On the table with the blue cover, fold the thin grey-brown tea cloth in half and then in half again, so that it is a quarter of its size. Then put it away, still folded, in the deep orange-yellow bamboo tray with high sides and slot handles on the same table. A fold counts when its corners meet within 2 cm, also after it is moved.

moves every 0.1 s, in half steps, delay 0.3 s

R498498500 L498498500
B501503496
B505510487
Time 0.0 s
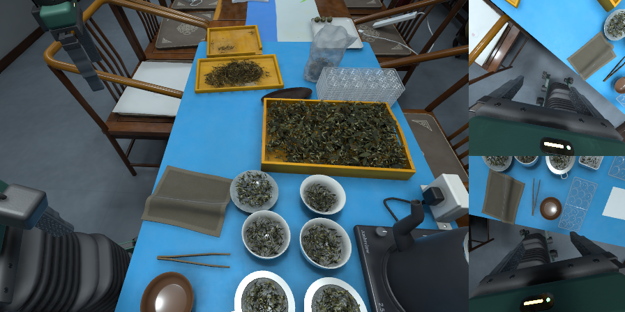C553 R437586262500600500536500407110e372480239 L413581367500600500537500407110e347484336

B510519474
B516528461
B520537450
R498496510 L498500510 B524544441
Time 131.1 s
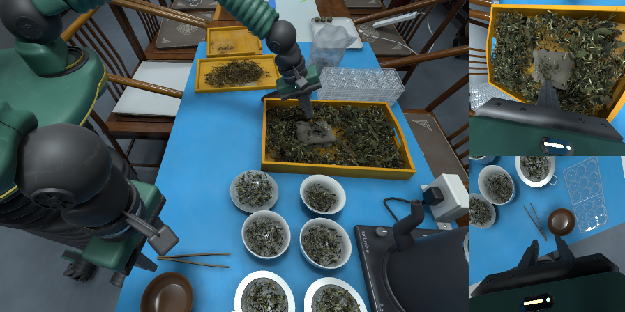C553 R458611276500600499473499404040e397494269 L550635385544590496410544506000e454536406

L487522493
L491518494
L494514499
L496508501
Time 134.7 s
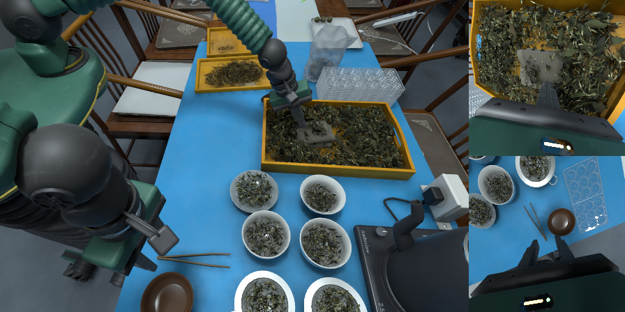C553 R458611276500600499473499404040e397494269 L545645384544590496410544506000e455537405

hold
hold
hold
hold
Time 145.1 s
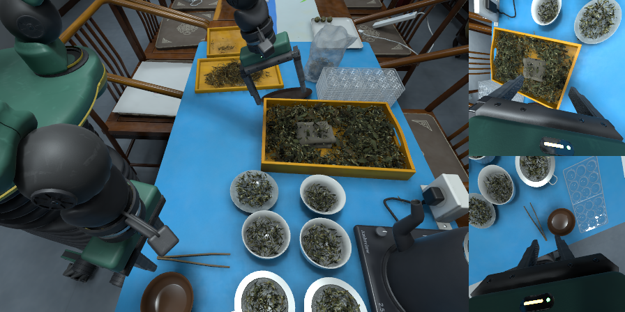C553 R458611276500600499473499404040e397494269 L519607376535594498407535506110e434502405

hold
hold
hold
hold
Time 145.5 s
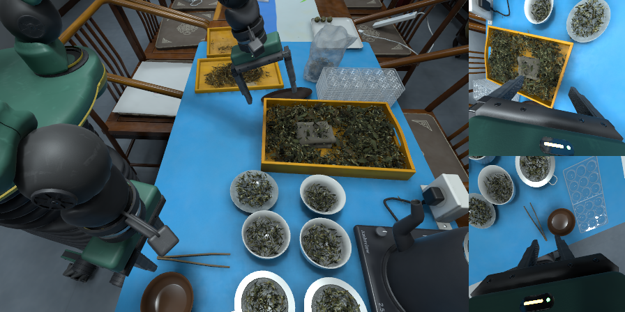C553 R458611276500600499473499404040e397494269 L517608376534594498406534506110e433502406

hold
hold
hold
hold
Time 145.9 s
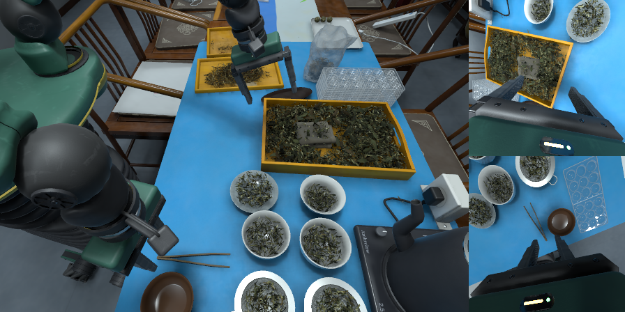C553 R458611276500600499473499404040e397494269 L517608376534594497406534506110e433502406

hold
hold
hold
hold
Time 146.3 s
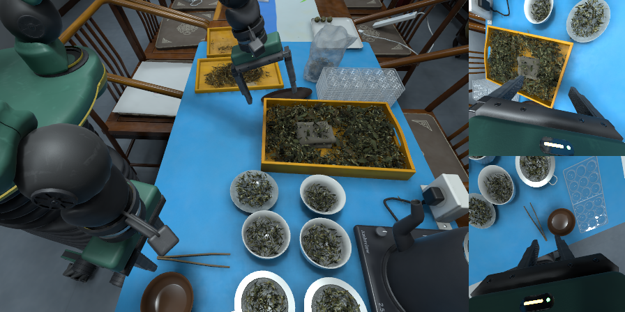C553 R458611276500600499473499404040e397494269 L517608376534594497406534506110e433502406

hold
hold
hold
hold
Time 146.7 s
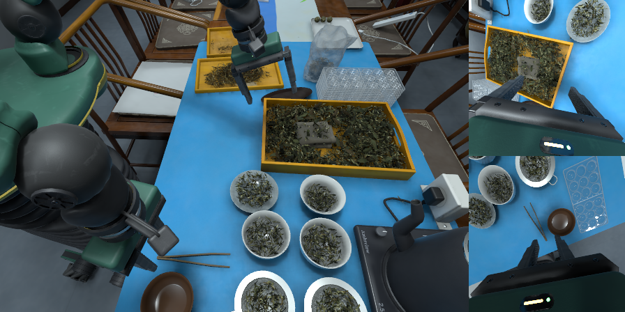C553 R458611276500600499473499404040e397494269 L517608376534594497406534506110e433502406

hold
hold
hold
hold
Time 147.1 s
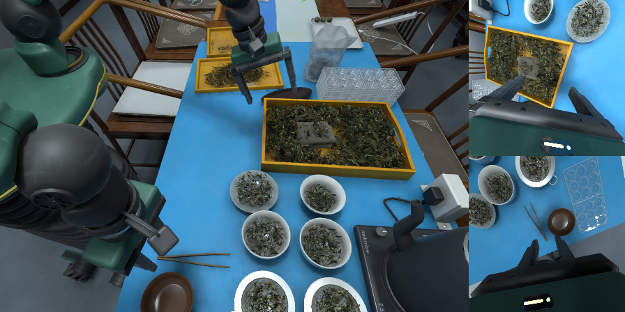C553 R458611276500600499473499404040e397494269 L517608376534594497406534506110e433502406

hold
hold
hold
hold
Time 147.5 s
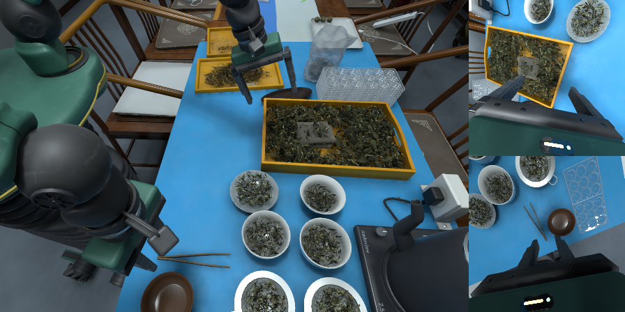C553 R458611276500600499473499404040e397494269 L517608376534594497406534506110e433502406

hold
hold
hold
hold
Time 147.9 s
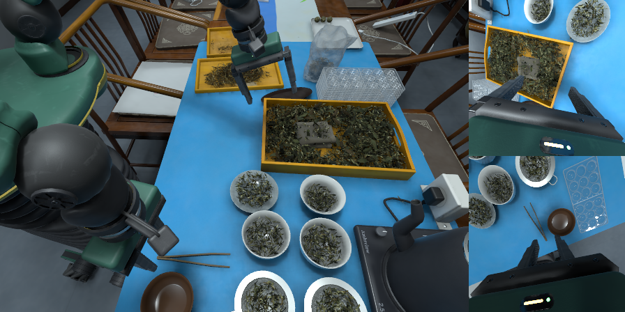C553 R458611276500600499473499404040e397494269 L517608376534594497406534506110e433502406

hold
hold
hold
hold
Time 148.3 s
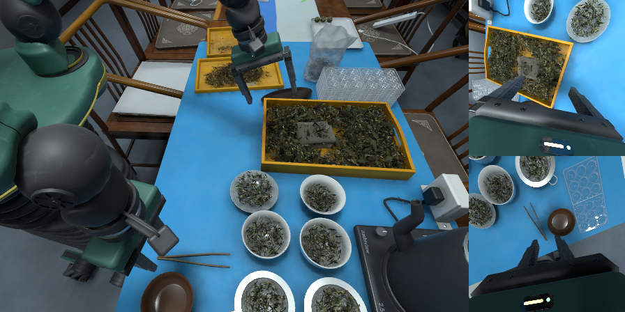C553 R458611276500600499473499404040e397494269 L517608376534594497406534506110e433502406

hold
hold
hold
hold
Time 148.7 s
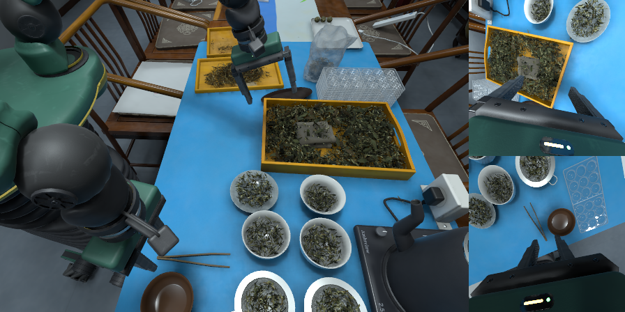C553 R458611276500600499473499404040e397494269 L517608376534594497406534506110e433502406

hold
hold
hold
hold
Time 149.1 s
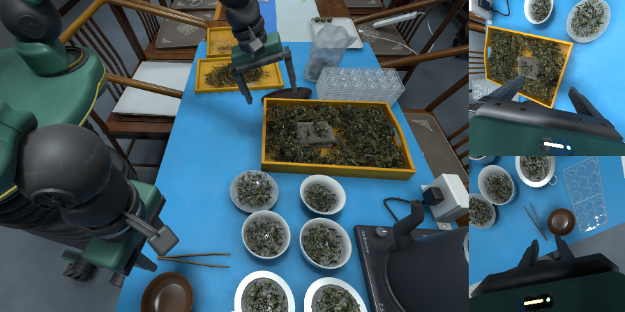C553 R458611276500600499473499404040e397494269 L517608376534594498406534506110e433502406

hold
hold
hold
hold
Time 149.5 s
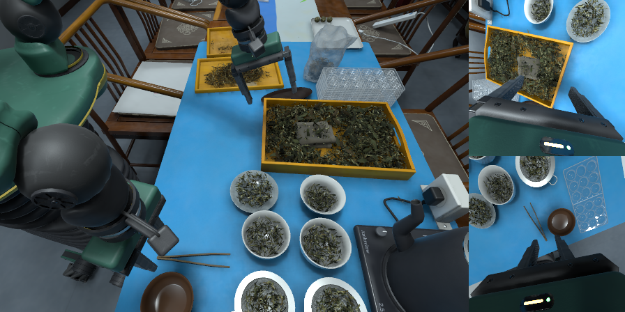C553 R458611276500600499473499404040e397494269 L517608376534594498406534506110e433502406

hold
hold
hold
hold
